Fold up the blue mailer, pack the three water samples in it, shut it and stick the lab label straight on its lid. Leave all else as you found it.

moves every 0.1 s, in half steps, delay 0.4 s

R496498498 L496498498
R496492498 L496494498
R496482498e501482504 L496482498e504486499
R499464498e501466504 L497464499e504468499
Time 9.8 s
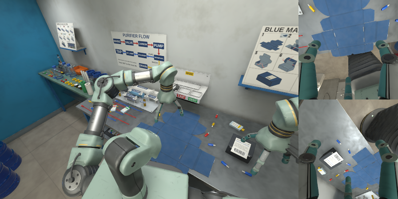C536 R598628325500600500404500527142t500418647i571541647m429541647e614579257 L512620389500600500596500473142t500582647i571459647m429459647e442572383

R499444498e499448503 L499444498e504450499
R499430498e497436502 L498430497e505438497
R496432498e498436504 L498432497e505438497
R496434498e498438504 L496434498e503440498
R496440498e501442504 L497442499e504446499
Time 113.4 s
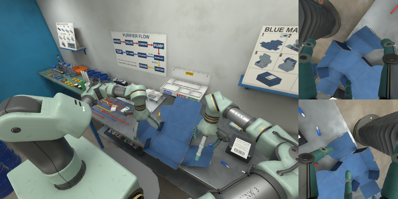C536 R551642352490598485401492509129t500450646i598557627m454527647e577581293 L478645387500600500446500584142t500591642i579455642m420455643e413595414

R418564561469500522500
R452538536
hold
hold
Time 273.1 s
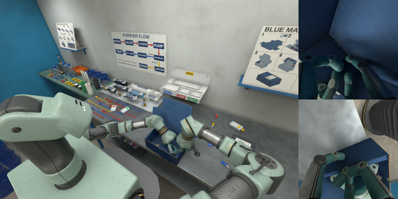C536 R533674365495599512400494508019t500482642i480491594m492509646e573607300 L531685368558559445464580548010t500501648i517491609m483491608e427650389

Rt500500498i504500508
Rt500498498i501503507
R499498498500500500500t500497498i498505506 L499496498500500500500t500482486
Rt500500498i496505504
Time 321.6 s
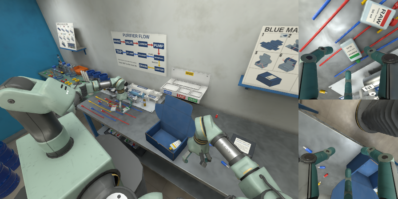C536 R541656343494600506418492556074t500454647i539522647m461522647e562601272 L431678476500600499429501570088t500552647i544474647m455474647e374604435

L501500497
hold
hold
hold
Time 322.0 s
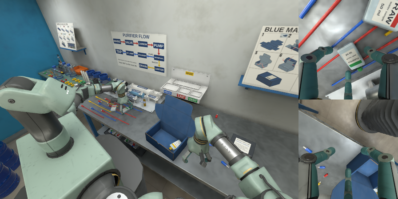C536 R541656343494600506418492556074t500454647i539522647m461522647e562601272 L431685476500600500428501570088t500552647i544474647m455474647e375608435

hold
L501494497
L499494496
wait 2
L501496497
L501496497
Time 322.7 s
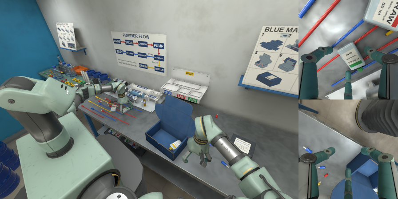C536 R541656343494600506418492556074t500454647i539522647m461522647e562601272 L431685476500600500428500570088t500552647i544474647m455474647e375608435

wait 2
Lt500492500i493504500m507504500
Lt500488500i490506500m510506500
Lt500488500i490506500m510506500
Lt500488500i489506500m510506500
Lt500488500i489506500m511506500
Lt500500499i490506500m507504500
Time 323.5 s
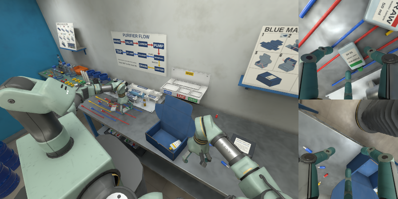C536 R541656343494600506418492556074t500454647i539522647m461522647e562601272 L431685476500600500428500570086t500551647i544475647m456474647e375608435

Lt500496498i497504498m504503498
Lt500490497i494507497m506507497
Lt500484496i493508496m509508496
Lm508508497
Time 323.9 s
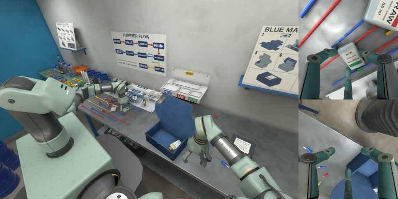C536 R541656343494600506418492556074t500454647i539522647m461522647e562601272 L431685476500600500428500570061t500538647i532480647m467480647e375608435

Lt500484496i491510496m509510497
Lt500486497m508510497
Li492510497m507511497
hold
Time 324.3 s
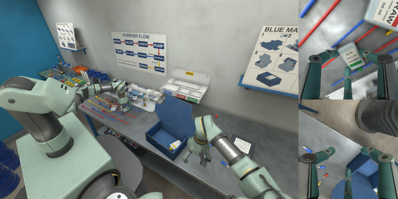C536 R541656343494600506418492556074t500454647i539522647m461522647e562601272 L431685476500600500428500570056t500539647i528482646m471481646e375608435

Li494511497m506511497
hold
Li490508496m510507496
L499470498
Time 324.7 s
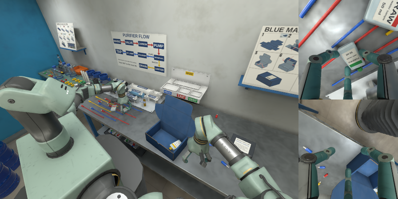C536 R541656343494600506418492556074t500454647i539522647m461522647e562601272 L431685476500600500428500570054t500539647i527482646m472482646e375608435

L499422498
L501376494
L506348488501500502500i493509497m506508498
L525356466502500503500e503430508
L551386436505500507500
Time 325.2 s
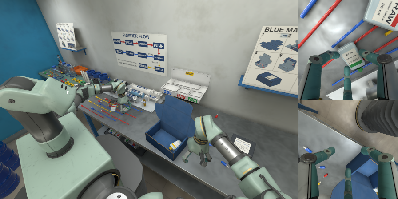C536 R541656343494600506418492556074t500454647i539522647m461522647e562601272 L431683476500600500428500570051t500539647i525482645m475482645e375608435

L576424406506500508500
L594456386508500509500i494510497m505509497
L602476376510500510500
L607486373510500510500
